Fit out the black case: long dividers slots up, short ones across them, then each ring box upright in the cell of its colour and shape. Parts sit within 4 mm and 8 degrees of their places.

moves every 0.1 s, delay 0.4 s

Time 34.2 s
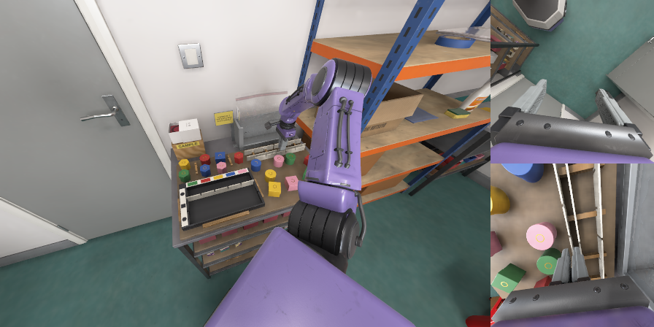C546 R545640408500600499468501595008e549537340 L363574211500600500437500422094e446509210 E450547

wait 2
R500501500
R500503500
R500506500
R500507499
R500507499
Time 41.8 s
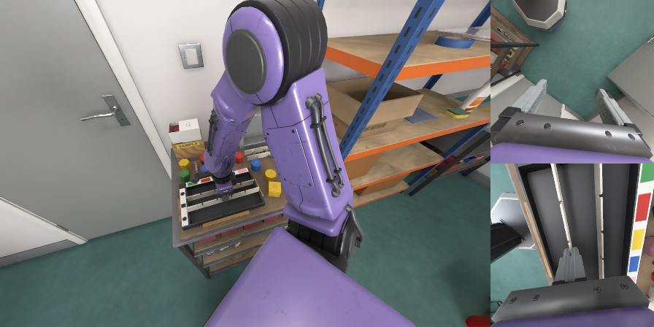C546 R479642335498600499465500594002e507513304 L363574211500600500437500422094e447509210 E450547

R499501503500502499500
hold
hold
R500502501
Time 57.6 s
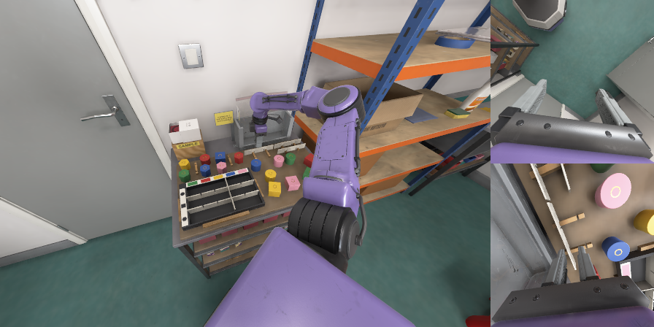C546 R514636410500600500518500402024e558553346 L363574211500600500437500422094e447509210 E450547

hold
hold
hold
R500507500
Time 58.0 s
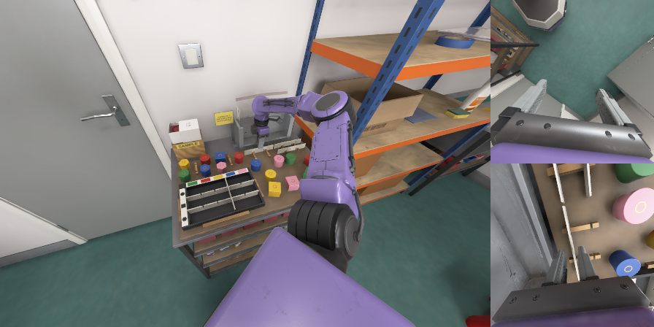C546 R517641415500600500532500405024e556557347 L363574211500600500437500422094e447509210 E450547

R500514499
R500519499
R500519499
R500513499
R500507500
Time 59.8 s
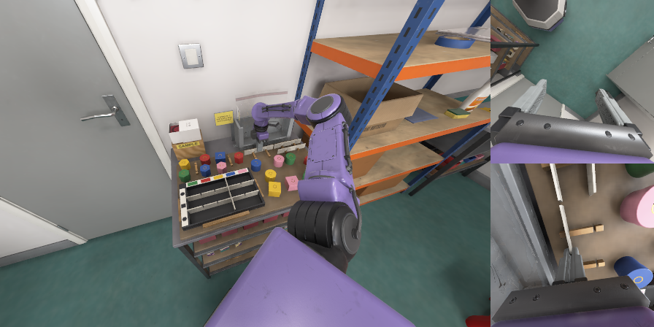C546 R517648415500600500532500405002e555559348 L363574211500600500437500422094e447509210 E450547

R478472465499521500500
R475483460499524500500
R474490458499524501500
R474495457499525501500e497474488
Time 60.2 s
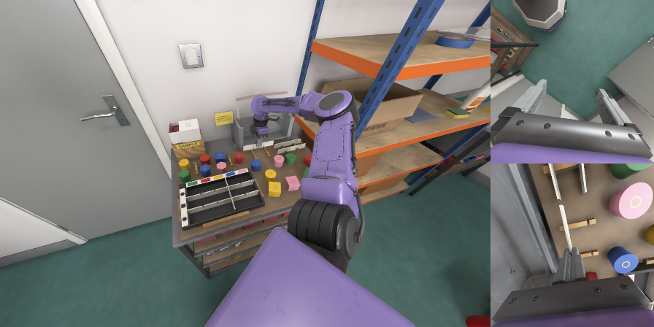C546 R516640414500600500530500405002e558555346 L363574211500600500437500422094e447509210 E450546

R473498457499525501500e494475489
R473499457499525501500e490476490
R473500457500524501500e486475489
R473500457500524501500e484474488
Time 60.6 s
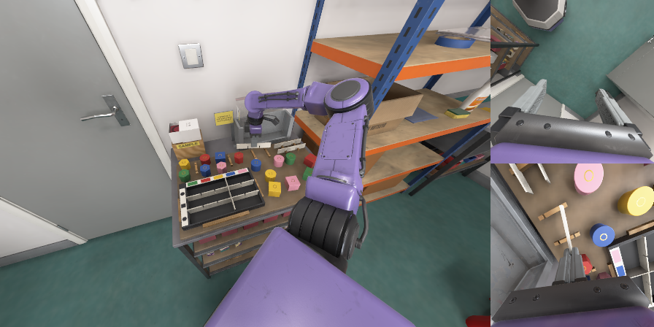C546 R508631401499600501504501400002e560546342 L363574211500600500437500422094e447509210 E450547

R473500457500524501500e481474488
R473500457499525501500e478475488
R473500457499525501500e475476487
R473500458500525501500e473476486
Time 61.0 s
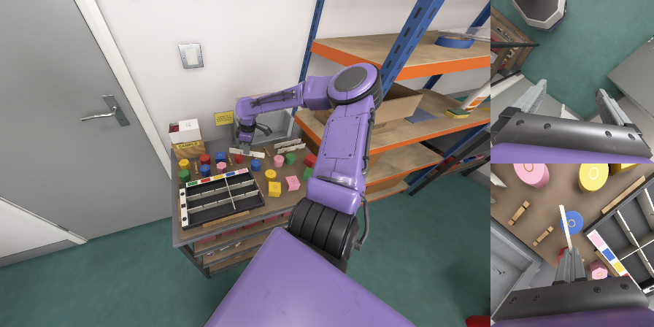C546 R499630388498600501477500403002e558538338 L363574211500600500437500422094e447509210 E450546

R472500458500524501500e471476484
R473500457500524501500e469477483
R473500457500524501500e467479481
R473500457500525501500e466480480
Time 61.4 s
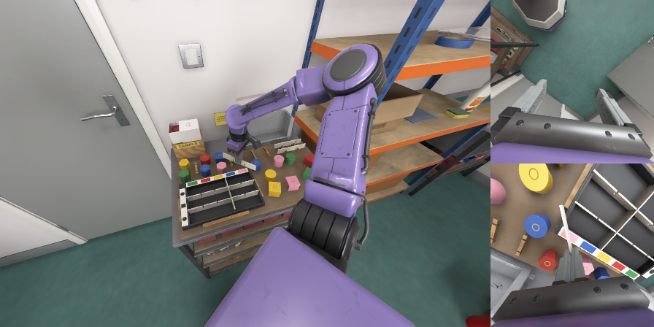C546 R492630376498600501454500411002e551530334 L363574211500600500437500422094e447509210 E450547

R473500458500525501500e465482478
R474503458500525500500e463484477
R475507459500524500500
R479514467500522500500
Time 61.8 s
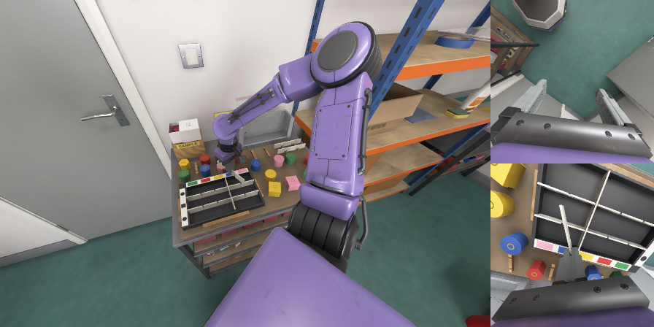C546 R482630360498600503429500429002e541522329 L363574211500600500437500422094e447509210 E450547

R484519476500518501500
R491520487500512501500
R496516494
R499510498
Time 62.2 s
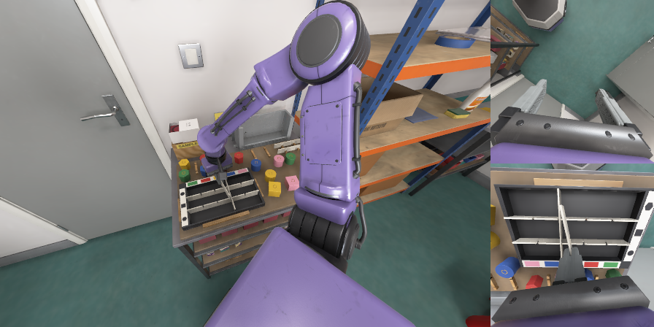C546 R474631347499600504412501452002e528516321 L363574211500600500437500422094e447509210 E450547

hold
hold
hold
hold
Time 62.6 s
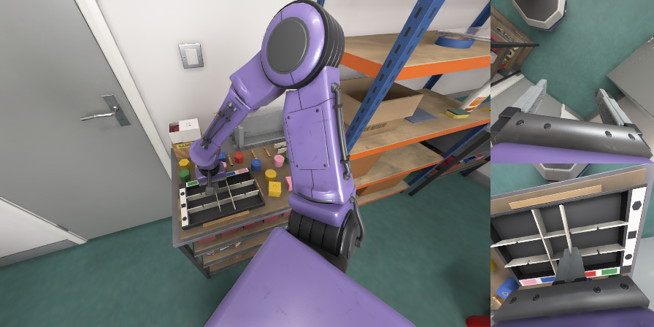C546 R470637340499600504406500467002e519516318 L363574211500600500437500422094e447509210 E450547

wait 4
R501501500
R501503500
R501505501
R500506501
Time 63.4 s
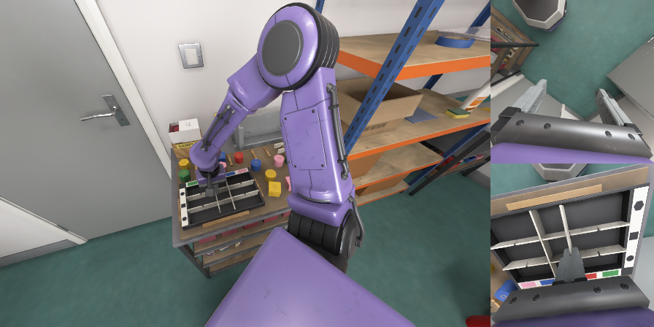C546 R469638340499600504406500467002e518517318 L363574211500600500437500422094e447509210 E450547

R500507500
R500507500
R501506499
R501505498
R501503497
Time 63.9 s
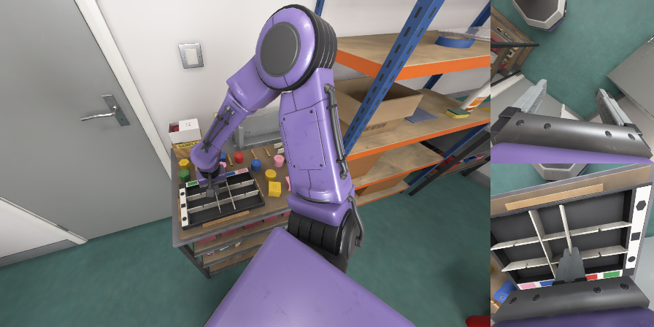C546 R470639340499600504406500467002e517517319 L363574211500600500437500422094e447509210 E450547

R501503497498501500500
R500504499497500500500
R500505501497500499500
R500506501497500499500
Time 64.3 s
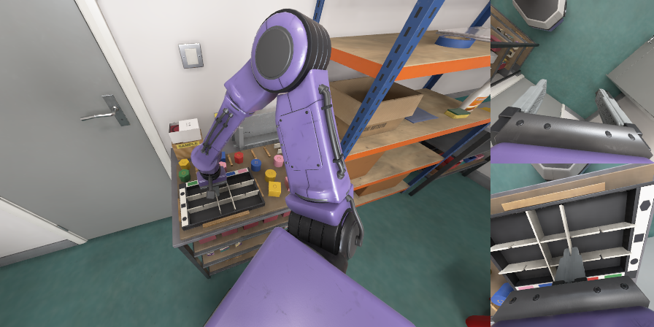C546 R470641340499600504406500467002e515518319 L363574211500600500437500422094e447509210 E450547

R499506501
R499506501
R500506500
R500506500
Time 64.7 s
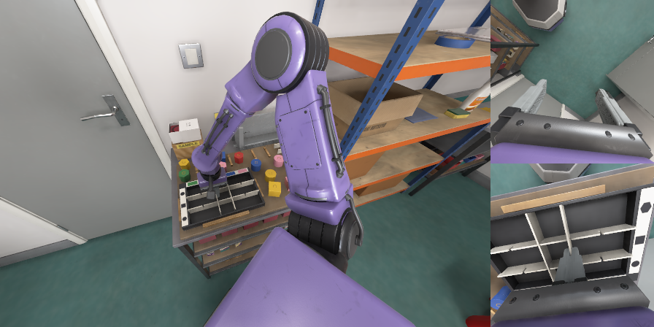C546 R470642340499600502406499467002e516519321 L363574211500600500437500422094e447509210 E450547

R500506500
R500505500
R500505500
R500504500
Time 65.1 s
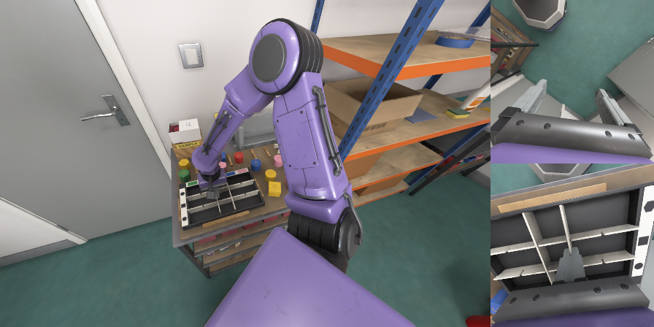C546 R470644340500600500405500467002e515520323 L363574211500600500437500422094e447509210 E450547

hold
hold
hold
R500500500500500500522
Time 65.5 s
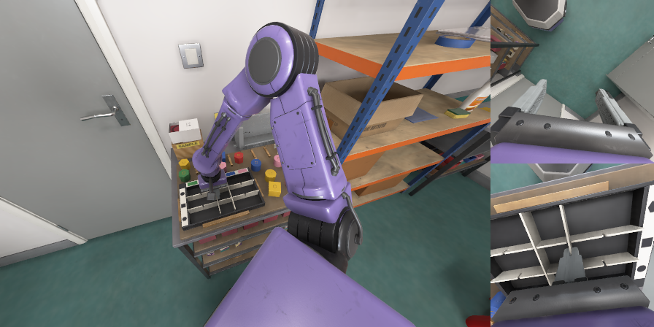C546 R470646340499600500406500467002e513521323 L363574211500600500437500422094e447509210 E450547

hold
hold
hold
R500498500
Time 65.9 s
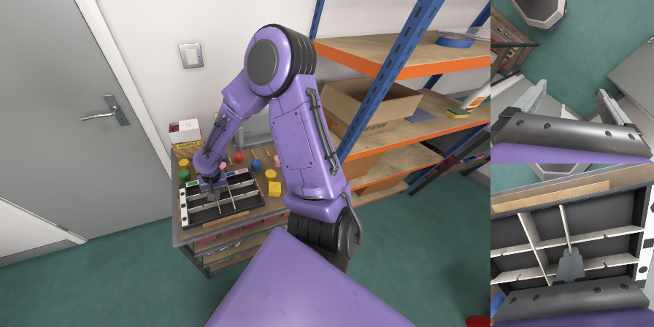C546 R470647340500600500406500467002e513522323 L363574211500600500437500422094e447509210 E450547

R502485501500502500500
R505472504500506500500e523487494
R516463513500512500500e534483492
R528464523500517500500
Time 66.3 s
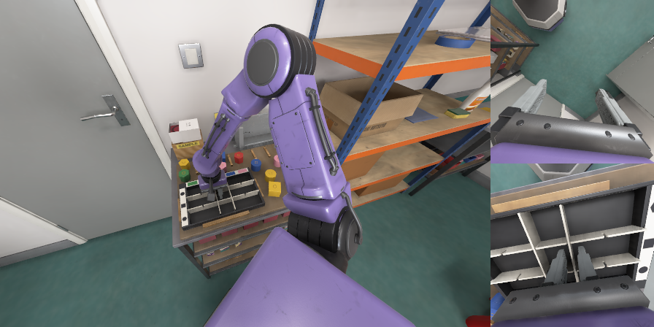C546 R470647340500600500406500467024e513522323 L363574211500600500437500422094e447509210 E450547

R541475534499522500500
R549486541499524500500
R554495545499526499500
R556499547500526499500e528503505
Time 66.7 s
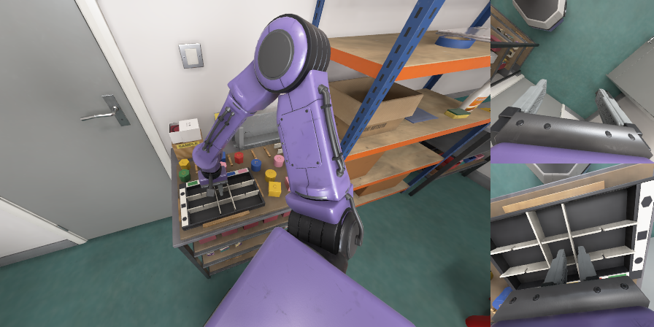C546 R471640341499600500404500472024e519519322 L363574211500600500437500422094e447509210 E450547

R557500547500526499500e526505506
R558500547501526499500e525506508
R558500548501526499500
R558500548501526499500e514507509
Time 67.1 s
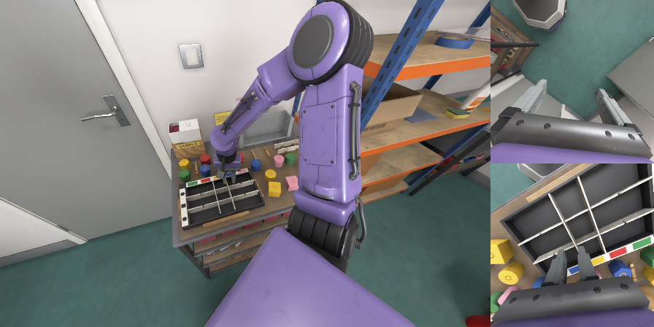C546 R485634353499600499400499497024e530516321 L363574211500600500437500422094e446509210 E450547

R558501548500526499500e506508509
R557501548500526499500e499509511
R557500548500526499500e500512514
R557500548501526499500
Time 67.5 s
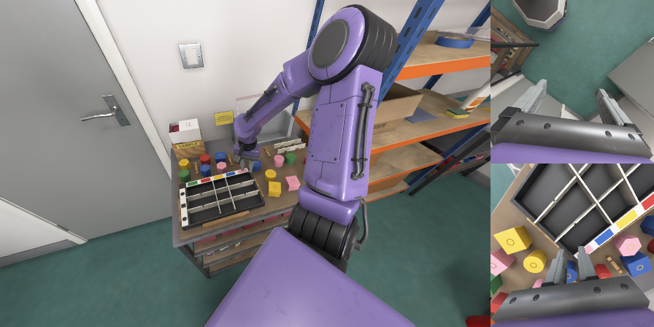C546 R501634367499600500403499523024e539518324 L363574211500600500437500422094e447509210 E450547

R558500548501526499500
R558500548501526500500
R557500547501526500500
R557500547501526500500
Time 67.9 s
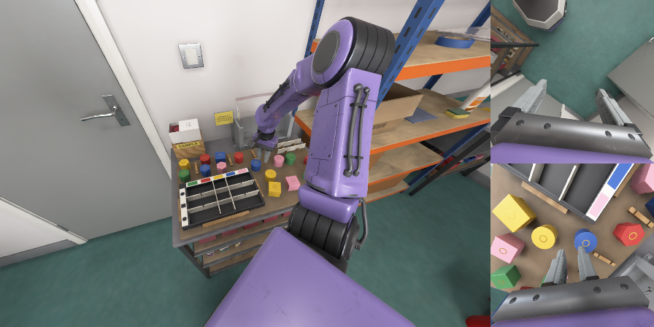C546 R521634384500600499415500553024e541521327 L363574211500600500437500422094e447509210 E450547

R556502547500526499500
R555506545500525499500e516540525
R545515538500523499500
R534522528501519499500
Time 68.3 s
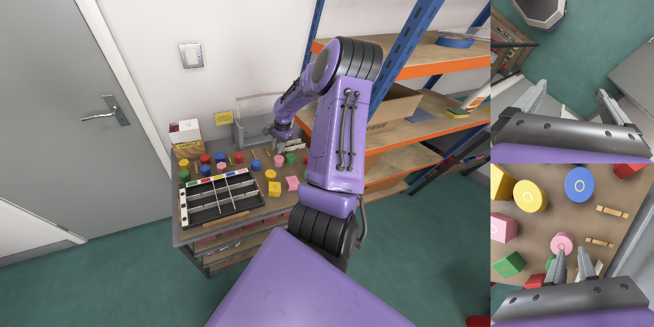C546 R539634399499600500434500575024e545527334 L363574211500600500437500422094e447509210 E450547

R519521516501513500500
R508515508
hold
R500503500
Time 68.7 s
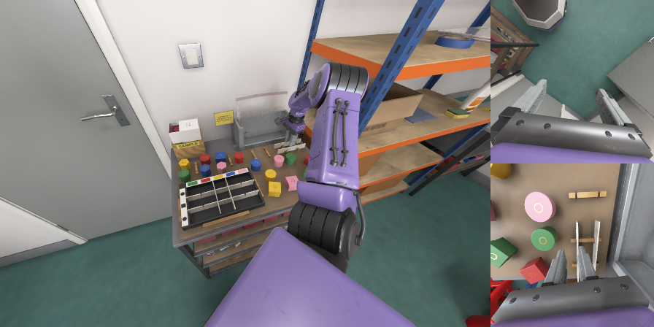C546 R557635414500600499457501590024e549539342 L363574211500600500437500422094e447509210 E450547

hold
hold
hold
hold
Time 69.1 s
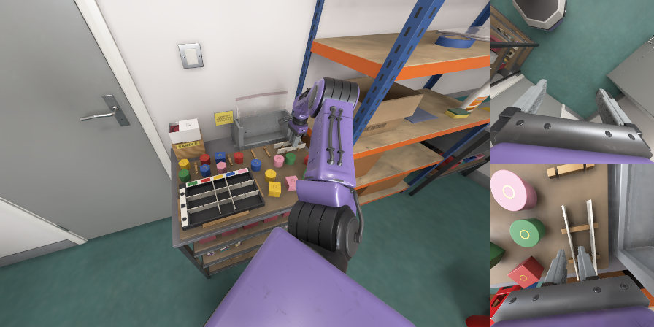C546 R561641418499600500468500595024e551547345 L363574211500600500437500422094e447509210 E450547

R500506500
R500513500
R500519499
R500519499
R500514499
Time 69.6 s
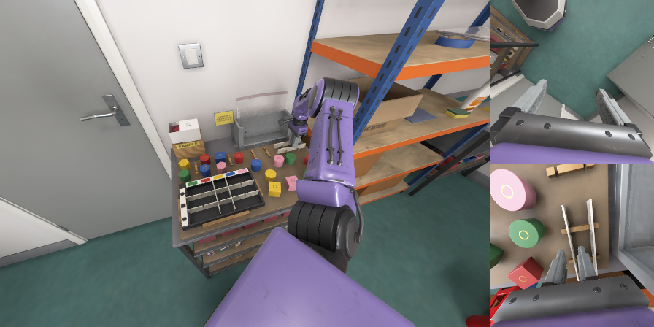C546 R561642418499600500468500595024e551547345 L363574211500600500437500422094e447509210 E450547

hold
R499502500
hold
hold
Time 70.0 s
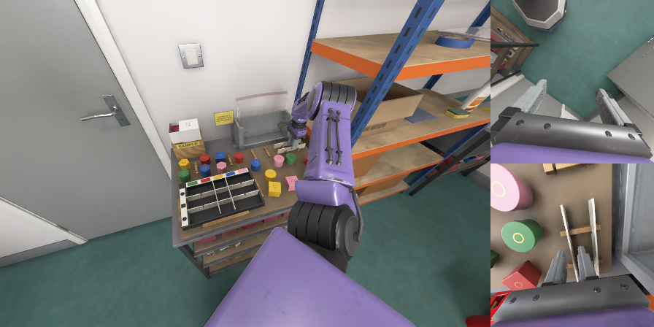C546 R561645418500600500468500595024e551549346 L363574211500600500437500422094e447509210 E450547

hold
R500500500500500499476
hold
hold
hold
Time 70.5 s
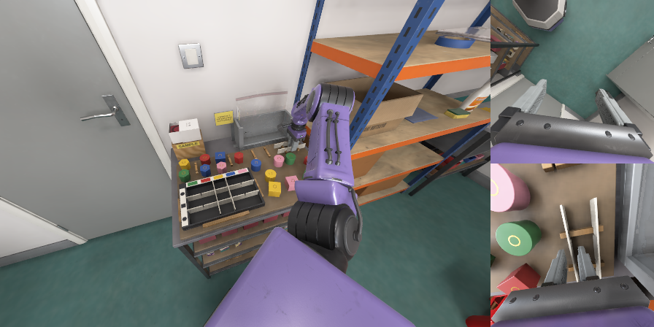C546 R561648418500600500468500595024e551550347 L363574211500600500437500422094e447509210 E450547

R500492499
R499479499
R495465495500497500500
R488456488500492500500
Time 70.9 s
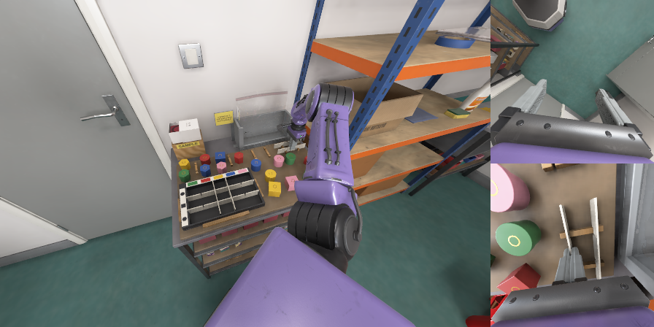C546 R561648418500600500468500595002e550550347 L363574211500600500437500422094e447509210 E450547

R480458479500486500500
R473466471500481500500
R469478466500478499500
R466487463499476499500e485465476
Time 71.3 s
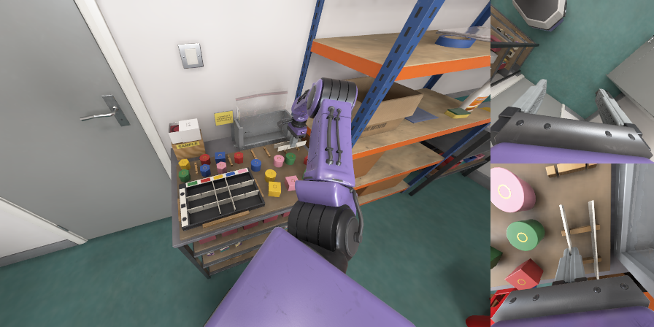C546 R561643418500600500467500595002e550547345 L363574211500600500437500422094e446509210 E450547

R464494462499475499500e481469477
R463497461500475500500e477473478
R463499460500475500500
R463499460500475500500e478478478
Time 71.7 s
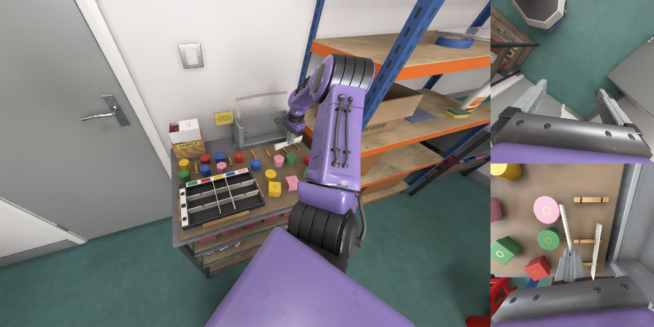C546 R552631409501600501448499585002e548533338 L363574211500600500437500422094e447509210 E450547

R463500461500475500500e480480478
R463500461500475500500
R463500462500475500500
R463500462500475500500
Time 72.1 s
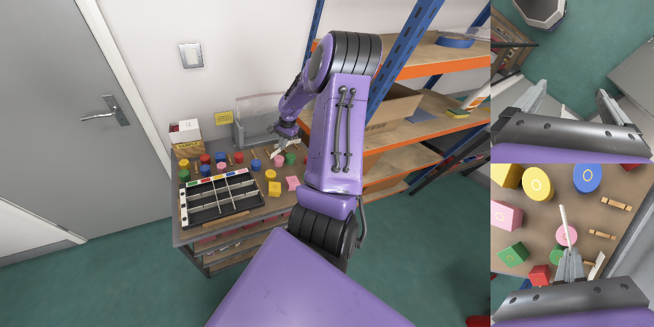C546 R541630396501600502427500568002e541524330 L363574211500600500437500422094e447509210 E450547

R463500461500476500500
R463500461500476500500
R463500461500476500500
R463500462500475500500
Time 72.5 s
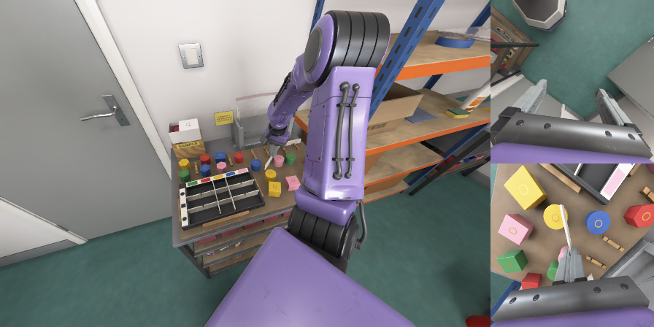C546 R529630384501600502411500545002e535517323 L363574211500600500437500422094e447509210 E450547

R463500462501475500500
R463500461501475500500
R463501461501475500500
R463503461500475500500e495495489
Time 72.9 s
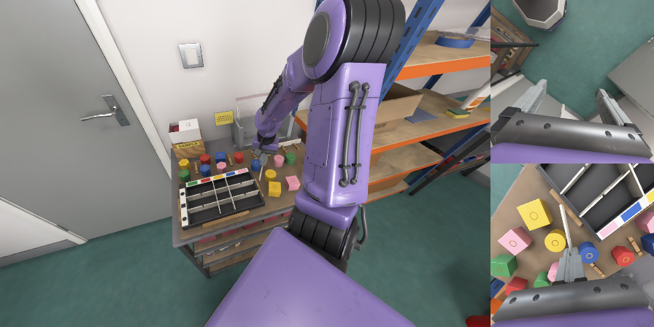C546 R518630373501600503403500522002e532513316 L363574211500600500437500422094e447509210 E450547

R468509466500477500500
R474516473500479501500
R484520483500484501500
R491519491
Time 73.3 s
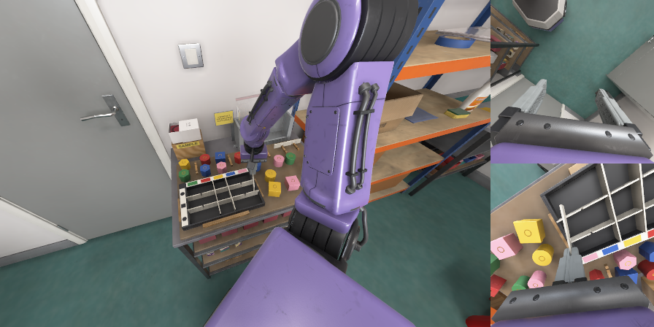C546 R506630360500600505400500495002e530510310 L363574211500600500437500422094e447509210 E450547

R497514497
R499508499
hold
hold
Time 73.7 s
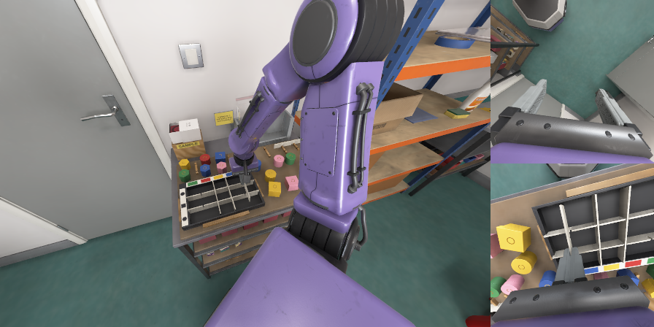C546 R497635350499600505405500469002e527510310 L363574211500600500437500422094e447509210 E450547

hold
hold
hold
hold
hold
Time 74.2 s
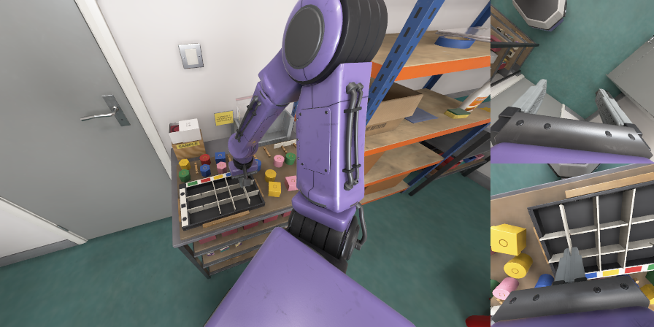C546 R497638350498600505405500467002e525512312 L363574211500600500437500422094e447509210 E450547

hold
R500501500
R500503500
R500506500
R500507500
R500507500
R500506500
R500505499
R501504497
R501503497499500500500
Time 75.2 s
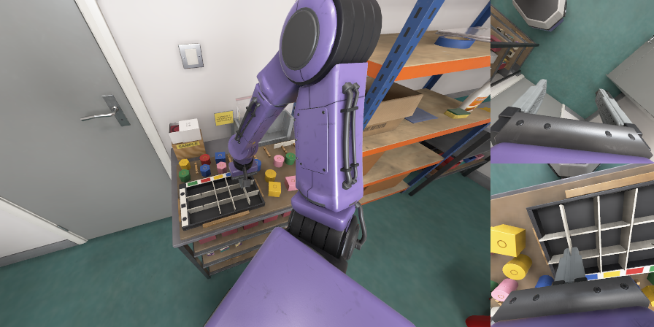C546 R497639350499600504406500467002e524512313 L363574211500600500437500422094e447509210 E450547

R501503498498500499500
R500504499497500499500
R499505500497500499500
R499506501
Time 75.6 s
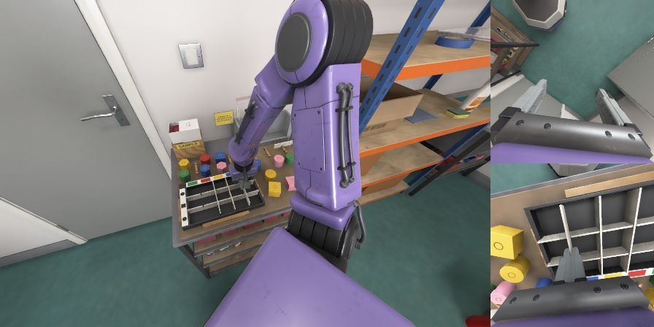C546 R497641349498600504406500467002e523513315 L363574211500600500437500422094e447509210 E450547

R500506501498500499500
R500506501
R500506501
R500506500
